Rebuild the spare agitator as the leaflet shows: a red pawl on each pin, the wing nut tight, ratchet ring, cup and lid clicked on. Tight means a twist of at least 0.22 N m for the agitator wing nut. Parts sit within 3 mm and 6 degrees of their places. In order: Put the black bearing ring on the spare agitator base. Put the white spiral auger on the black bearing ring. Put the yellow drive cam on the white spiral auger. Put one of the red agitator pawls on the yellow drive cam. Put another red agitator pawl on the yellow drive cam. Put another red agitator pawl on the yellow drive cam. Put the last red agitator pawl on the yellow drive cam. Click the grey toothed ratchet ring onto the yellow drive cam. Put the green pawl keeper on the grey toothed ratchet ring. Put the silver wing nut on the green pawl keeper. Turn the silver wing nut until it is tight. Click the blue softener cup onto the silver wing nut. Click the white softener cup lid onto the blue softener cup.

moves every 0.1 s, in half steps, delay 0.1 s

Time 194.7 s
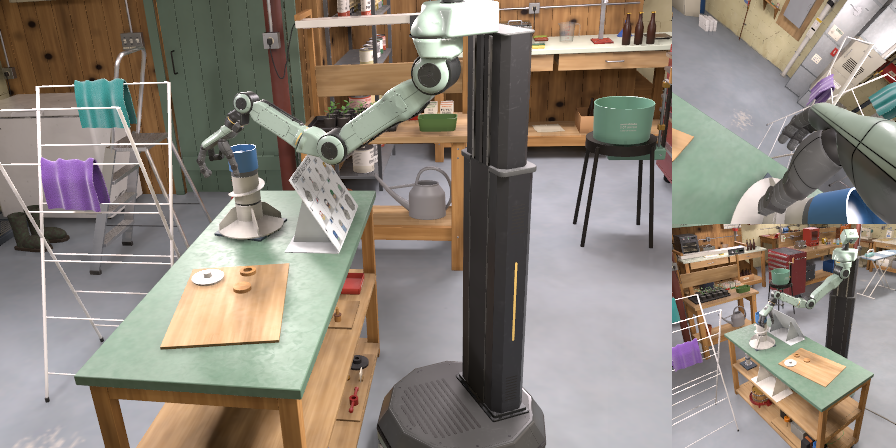C523 R385680792500600498401500517080t519493649i531592650m508591650r487548580e489654758

R476562400500494500500i500494500m500495500
R480562398499494502500t500504501i500498500m500499500
R488560399499492502500t500519502i499492498m500492498r500500497
R492560397502492501500t500502500i500498500m500498500r500501500
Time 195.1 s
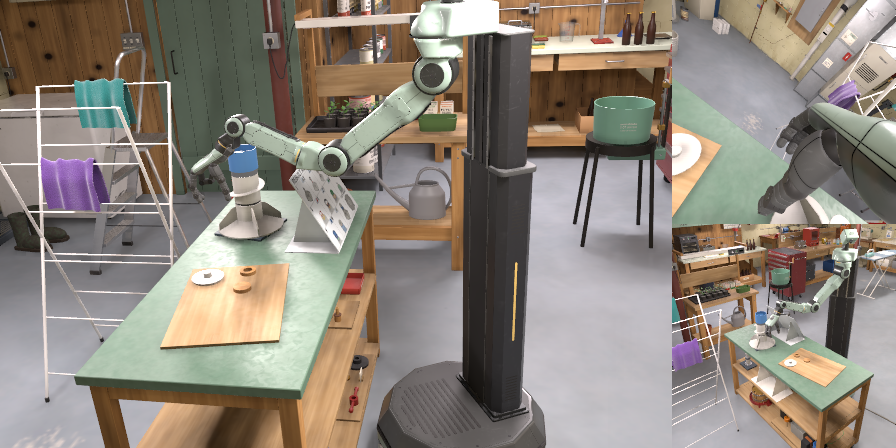C523 R380694770500600498401501511071t520495649i531586650m508586650r487548580e490659747

R496562398502492501500t500500498r500500501
R500560399500492500500t500498498
R505556406500492500500t500506499
R506550414502492501500t500510500
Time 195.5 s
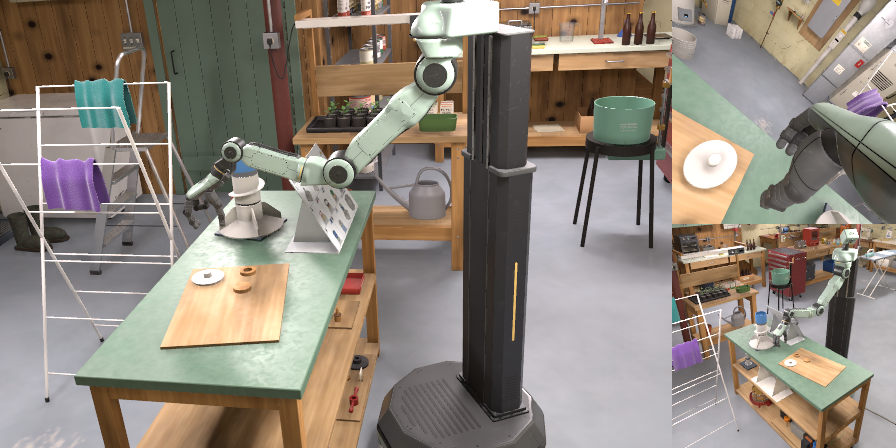C523 R379707747501600499400501505063t520501649i531584650m508583650r487548580e493665737

R508546424500492500500t500511500
R510544435500494500500t500511500
R507544451499496502500t500511500
R507546464499496502500t500511500
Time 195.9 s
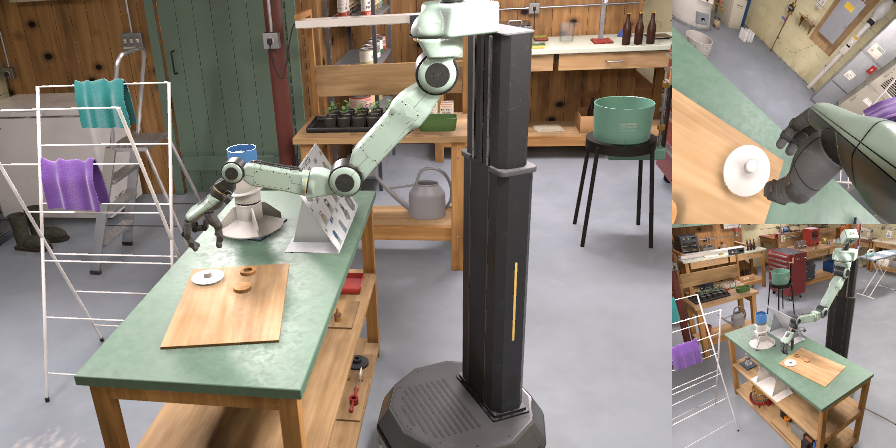C523 R380718731500600500400500500050t520514649i531584650m508583650r487548580e496668730

R505544481t500511500
R502538491t500508499i500496499m500497499r500500499
R500530497t501522495i499488497m500489496r500500497
R501522498t500501500i500501500m500501500r500500499
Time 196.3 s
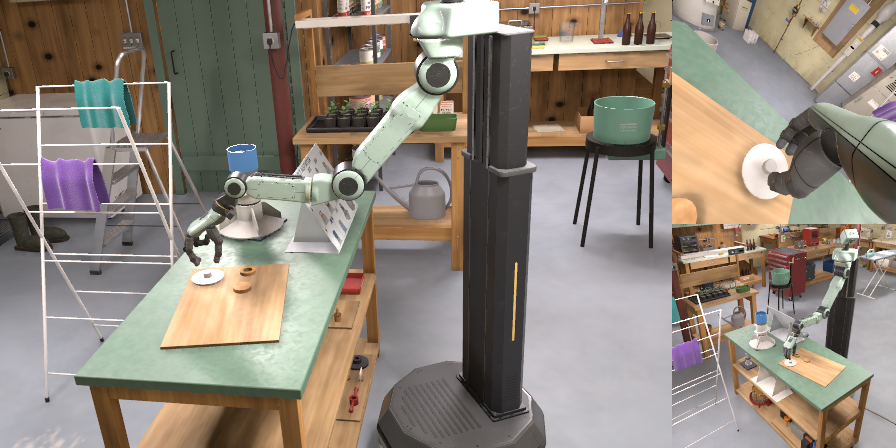C523 R381727728500600499400500499036t520527648i531581650m508582649r487548580e497669729

Rt500500501i500503501m500502501r500500501
R500502500t499493502i501507501m500507502
hold
hold
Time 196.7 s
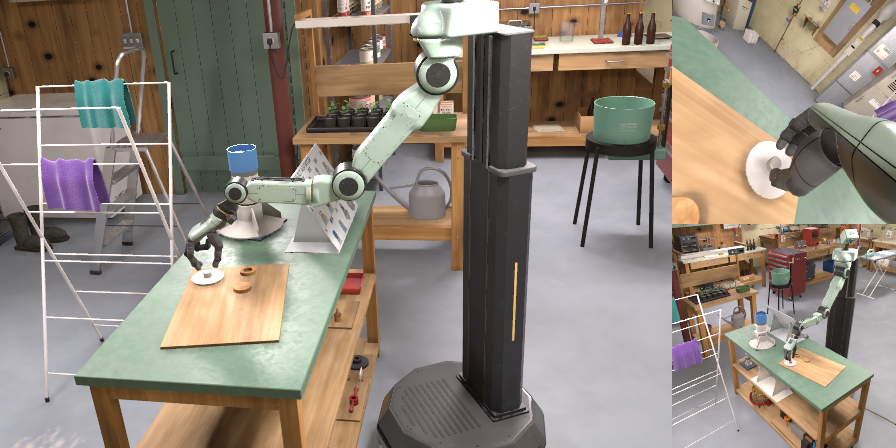C523 R381729727500600499400500499034t520530648i531582650m508583649r487548580e497669729

hold
hold
R500512503
R500524503503500500500
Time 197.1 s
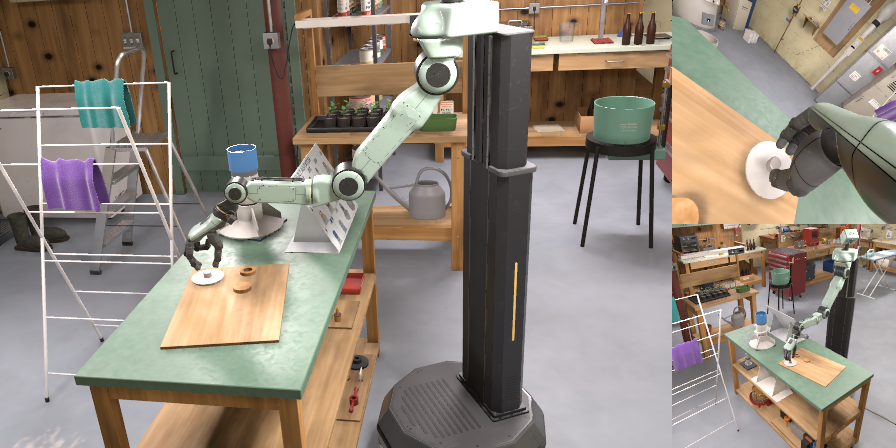C523 R381730728500600499400500499035t520529648i531583650m508584649r487548580e497669729

R499526502
R497522500t500501500m500499500
R500518500i500501500m500501500
R502512501t501509498i499497499m500497499r500500498
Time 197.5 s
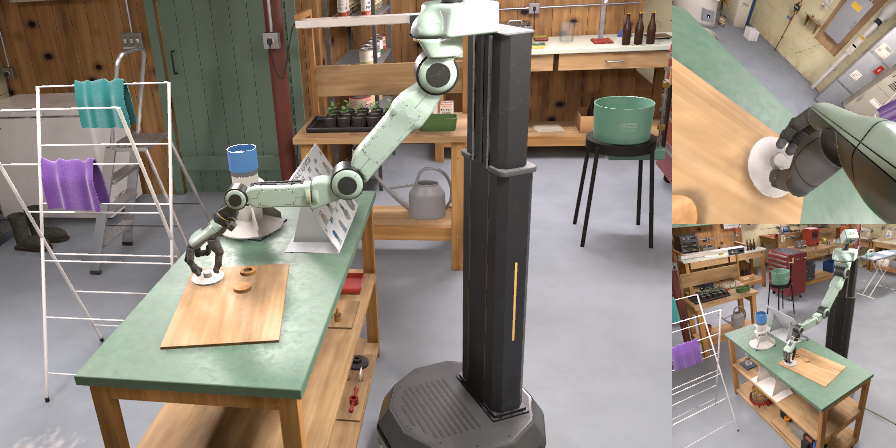C523 R381735728500600501400500499035t520530648i531583650m508583649r487548580e496668729

Rt500500501i500500501m500500501r500501500
Rt500500501i500501500m501500500r500500501
Rt500509498i499496499m500495499r500500498
Rt499500500i500499500m500499500r500499500
R500502500t500502501i500497501m500496501
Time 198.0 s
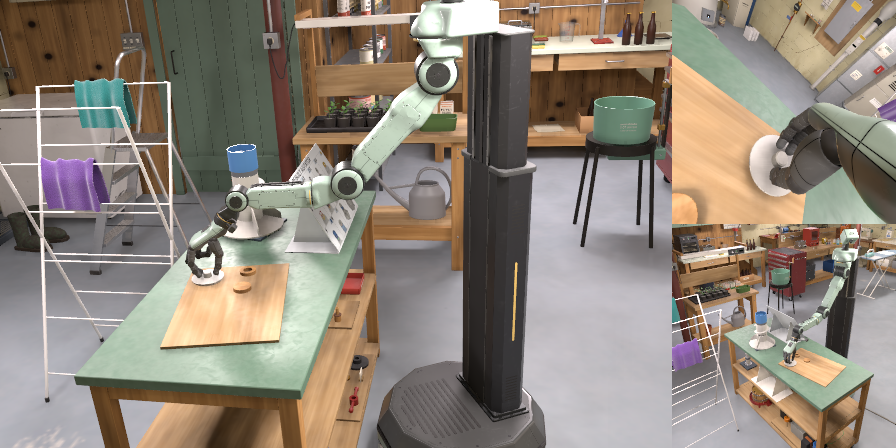C523 R381736728500600500400500499025t520537648i530581649m508580649r487549578e497668729

Rt500499501i501498501m500497501
Rt500503500i500496500m500495500
Rt500505500i500494500m500495500
Ri500495500m500495500r500501500
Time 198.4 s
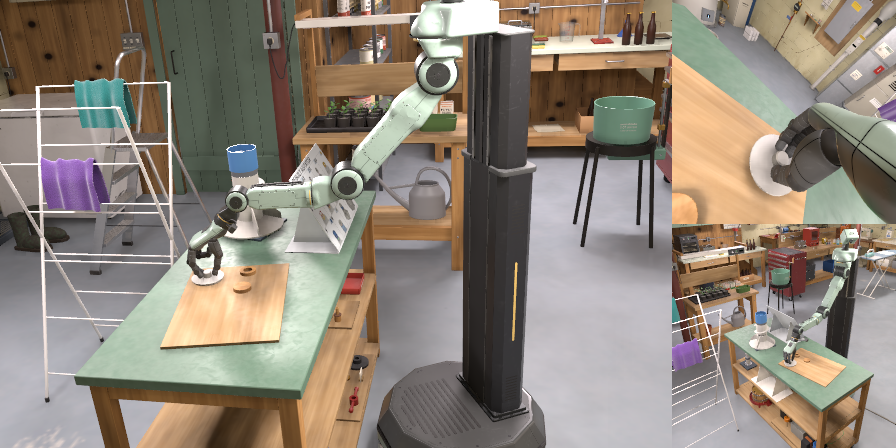C523 R381736728500600500400500499022t520537649i531578650m508577650r487548579e497668729

Rt500499500i500495500m500500499
R500500500t501513496i499494498m500494497r500501499
Rt503527490i498489496m499488495r500500496
Rt503530489i498488495m499487495
